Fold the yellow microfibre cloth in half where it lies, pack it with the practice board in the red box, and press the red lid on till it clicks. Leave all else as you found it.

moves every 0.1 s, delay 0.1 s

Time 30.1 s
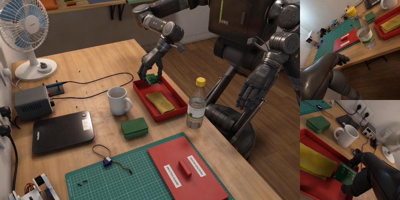C540 R501657469498600499408498460052t515513625i523580626m507580625r490541561l478540555e492615552 L591644416500600500575500566096t515512623i521394624m504394625r487393622l472396602e662652430

hold
R501509502
R502519502
R503527502
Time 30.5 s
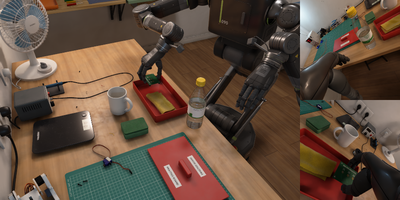C540 R501658470498600499409498460052t515513625i523580626m507580625r490541561l478540555e492616552 L591644416500600500575500566096t515512623i521394624m504394625r487393622l472396602e662652430

R503527501
R502521501
R501513501
R500506501
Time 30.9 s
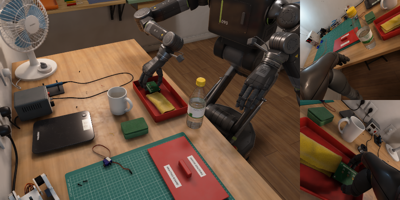C540 R502669470498600500408498460052t515513625i523580626m507580625r490541561l478540555e494622553 L591644416500600500575500566096t515512623i521394624m504394625r487393622l472396602e662652430

hold
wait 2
Lr500502500
Li501500500m501500500r500520501l501508504
Li502500500r501552487l503537506
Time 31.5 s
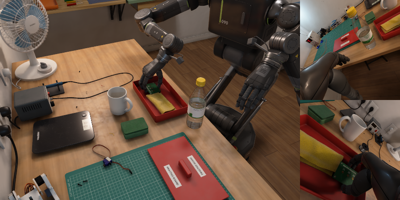C540 R502670470499600499408498460052t515513625i523580626m507580625r490541561l478540555e494622553 L591644416500600500575500566096t515512623i521394624m504394625r487395622l472396602e662652430

Lm502500500r502563458l507561486
Li502500500r502544447l507556457
Lr502516459l505528452
Lr501502485l501504471
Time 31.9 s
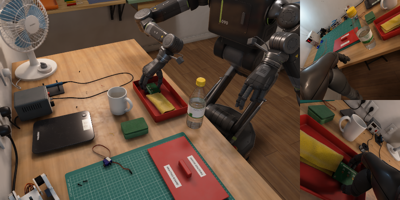C540 R502670470499600499408498460052t515513625i523580626m507580625r490541561l478540555e494622553 L591644416500600500575500566096t515512623i523395624m506394625r489460577l480462579e662652430

Lr500500498l500499493
Rt500503500 L499499499t500498501i500506501m500503500r500500497l500500497
R500499501t500501500i500499500m500499500 L496499489500502500500t500492501i500511501m500508500l500500498e506492493
R500497501t500499500i500501500m500501500 L493499477500503500500t500489501i500514501m500512500e513483486
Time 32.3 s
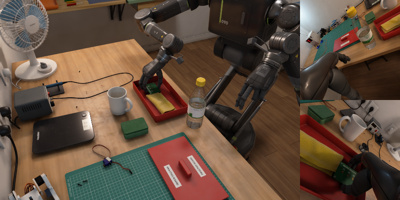C540 R502670470499600499408498460052t515513625i523580626m507580625r490541561l478540555e494622553 L591644416500600500575500566096t515512623i524396625m506394625r490460569l479461562e662652430

R501490501t500498500i500502500m500502500 L489499463500505500500t500488501i500512500m500512500e517473479
R500481501t500498500i500503500m500503500 L484499453499506501500t500488500i500511500m500512500e508476480
R500469502t500497500i500503500m500503500e494484498 L480499448499507501500t500488500i500511500m500512500e494484483
R499461505t500495500i500506500m500505500r500500502l500500502e493480500 L476499449499507501500t500488500i500511500m500512500
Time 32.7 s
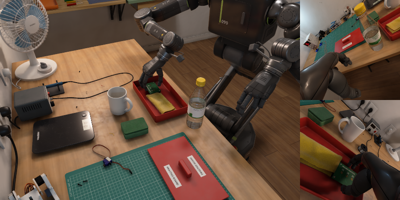C540 R502665470498600499408498460056t515511625i524582626m507582625r490541561l478540555e493619553 L585644399500600500580500560069t515496625i524414626m506410625r490460566l479461560e665642421

R496459516m500505500r500499503e492480512 L471500452499507501500t500488500i500511500m500512500
R492465530r500499504e491482527 L465501455499507502500t500489500i500511500m500512500
R489475543l500500502e493485542 L459502461499506502500t500490500i500506500m500510500
R487482551r500500502e496487553 L454503466499506501500t500492500i500504500m500505500
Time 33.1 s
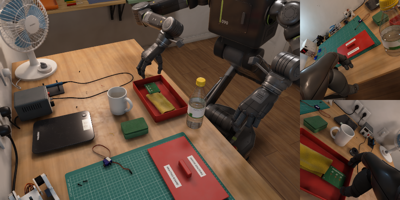C540 R500650478498600499409498460066t515506625i524587626m507587625r490540564l478540557e490611563 L572645379499600500586500552040t515482624i524428626m506425625r490460566l479461560e651639415

R486487554r500500502e501487557 L450503472498505501500t500497500m500503500
R486488554e505485561 L448505476498505501500t500501500i500502500m500501500
R487487552l501499501 L446505480499504501500t500495499i500504499m500505499r500499499l500500499
R487487552 L446505481499504501500t500498500i500500499m500501500r500499500l501500500
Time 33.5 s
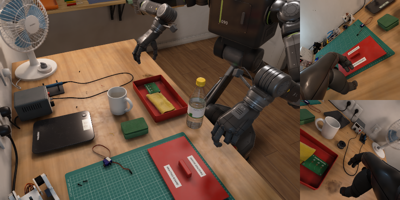C540 R494645500498600499409498460066t515506625i524587626m507587625r490540566l478540558e492605588 L552647367499600500589501545033t515478625i524430626m506430625r490460566l479461560e631633412

R487488551 L448508482499504501500i500499500l501500500
R488488548 L452511483498503501500l500500501
R491490538 L463513487t500501500
R494493527 L474513491
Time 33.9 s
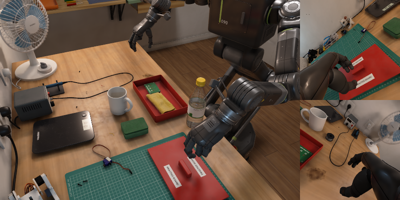C540 R489641518498600499409498460066t515506625i524587626m507587625r490540566l479539559e499599606 L534650360499600500591501541030t515476624i524430625m506431625r490459566l479461560e616627412

R498496514 L487508495
Lr500501500
hold
hold
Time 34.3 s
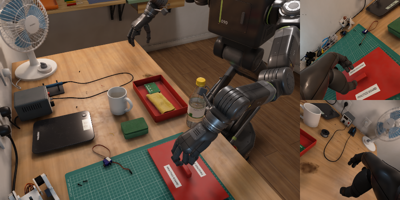C540 R488639525498600499409498460066t515506625i524587626m507587625r490540566l479539559e504595615 L527654358498600499591502541031t515476624i524430625m506431625r490460566l478461560e609624413

L501499501500501500500
hold
hold
hold
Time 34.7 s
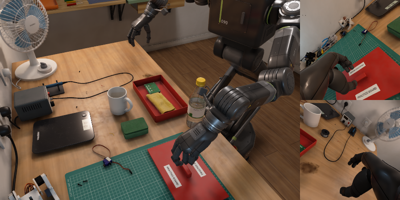C540 R488639525498600499408498460066t515506625i524587626m507587625r490540566l479539559e504595615 L527654358498600499592502540031t515476624i524430625m506431625r490460566l479461560e609624413

hold
hold
R501499499 L501498500
hold
L501498500
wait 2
L502508500
L502519500500500501500
